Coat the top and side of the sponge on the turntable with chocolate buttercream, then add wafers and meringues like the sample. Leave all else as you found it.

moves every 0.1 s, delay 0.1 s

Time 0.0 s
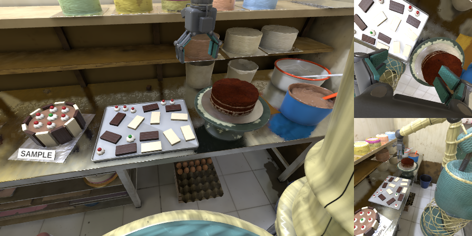C543 R517556383500600500594500534112e517454271

hold
R500499500
R500495500e500495500
R500490499e500490500
R499486499e500485500
R499482499e500482500
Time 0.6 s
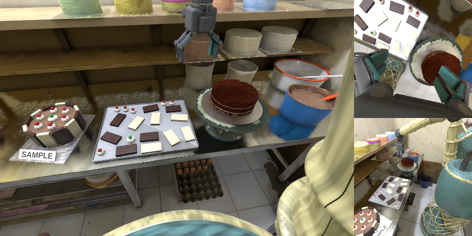C543 R517555383500600500594500534112e517454271

R500478500e500480500
R500474500e500479499
R500475500e500479499
R500479500e500479500
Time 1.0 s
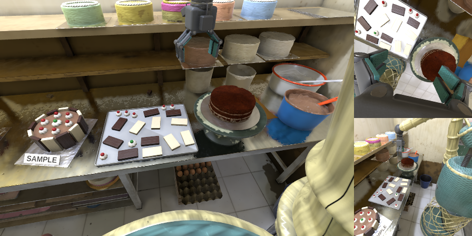C543 R517554383500600500594500534112e517454271

R499479500e500479500
R499478500e500479500
R500479500e500479500
R500480500e500479500
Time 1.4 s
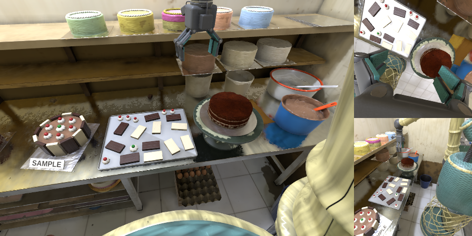C543 R516554383500600500594500534112e517454271

R500479500e500479500
R500479500e500479500
R500479500e500479500
R499479499e500479500
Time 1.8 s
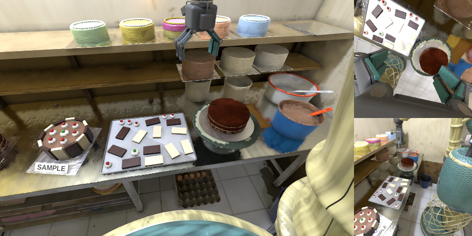C543 R517554383500600500594500534112e517454271

R499480500e500479500
R500479500e500479500
R500479500e500479500
R500479500e500479500
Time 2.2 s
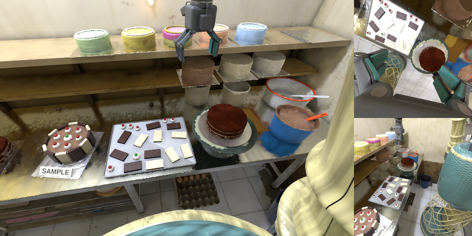C543 R517554383500600500594500534112e517453271

R500480499e500479500
R500479499e500479500
R499478500e500479500
R499478500e500479500
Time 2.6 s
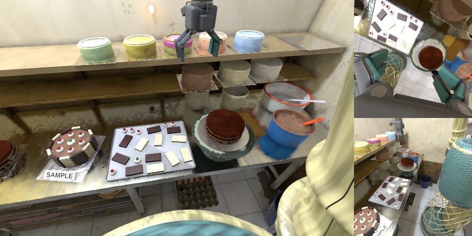C543 R517554383500600500594500534112e517454271

R500479500e500479500
R500479500e500479500
R500482500e500480501
R500485500e499480502
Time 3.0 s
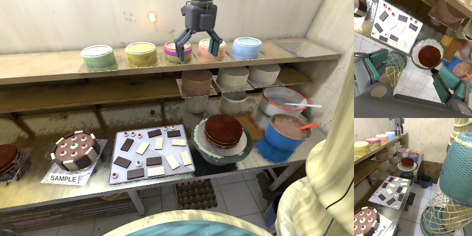C543 R516554383500600500594500534112e517454271

R500490499e499485502
R499495499e500493500
hold
R500499500
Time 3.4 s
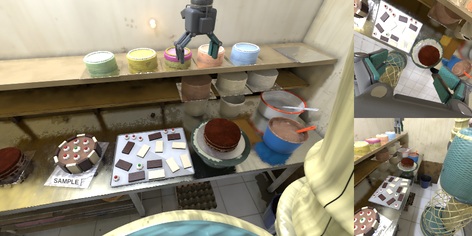C543 R516556383500600500594500534112e517454271

hold
hold
hold
B498500495
B492500483
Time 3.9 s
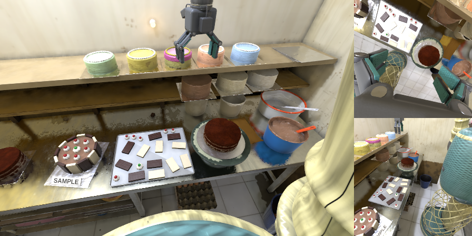C543 R516556383500600500594500534112e517454271

B483500468
R504498496 B476501454
B471502441
R502498498 B467502434
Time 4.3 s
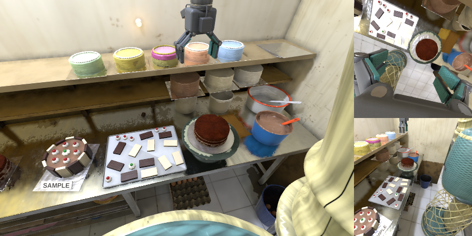C543 R517556383500600500594500534112e517454271

B465502433
B465502433
R499499499 B468502438
B473501448
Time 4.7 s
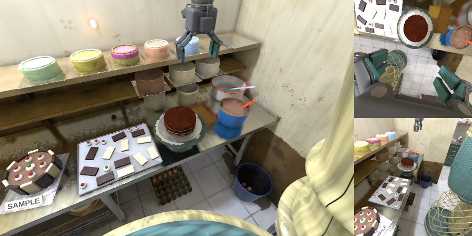C543 R517556383500600500594500534112e517454271

B478501460
R496501502 B486501474
B494500489
R496501502
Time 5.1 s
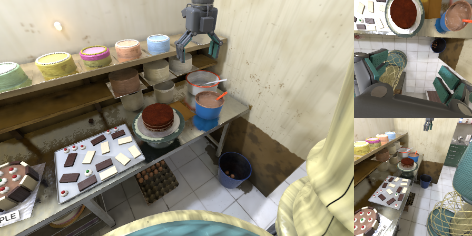C543 R517555383499600500594500534112e517454272

R497501502
hold
hold
R502508509503502504490
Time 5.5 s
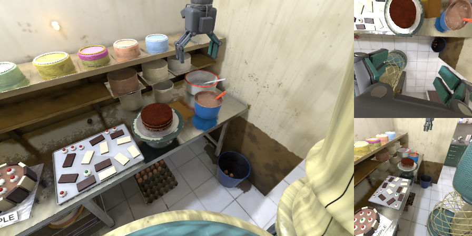C543 R516556383500600500594500534112e517454271

R502519522505505507475
R504529534507508510500
R506534540510510512477
R507535540512511511500
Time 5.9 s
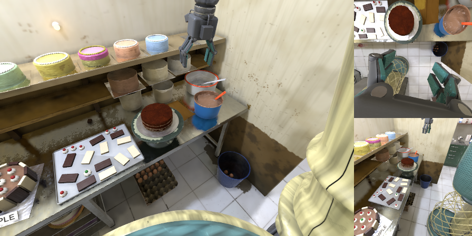C543 R517563392491599507596507528087e523454279

R506534539513512510485
R505534538513512509500e526507533
R506535538513513509488e527509534
R507534537513514507500e527511533
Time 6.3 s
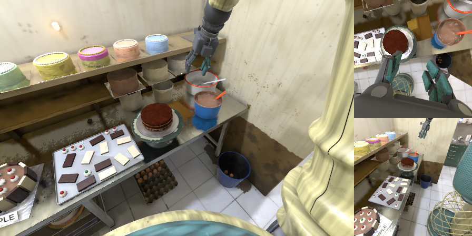C543 R519578409478594526597519514062e534457295

R508533536513515506491e529513534
R508532535513516504500e528515535
R508532534513516503493e527517536
R508532532512516501500
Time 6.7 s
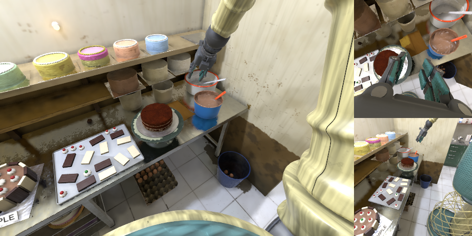C543 R522593425477585547596527496044e544463311

R508532531512517500497
R508531529512517499500
R509529528511517497500e497525534
R508528526509517496500e475526532
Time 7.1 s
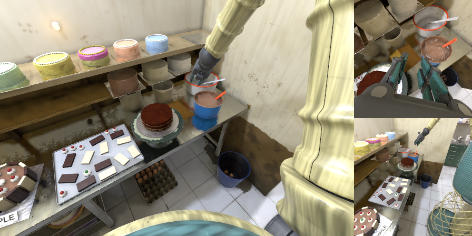C543 R525607439490576564593531478034e552472326

R506528525508518495500e462527529
R508528525508518493500e449531527
R511528524506518493500e438534524
R512527523504517494500
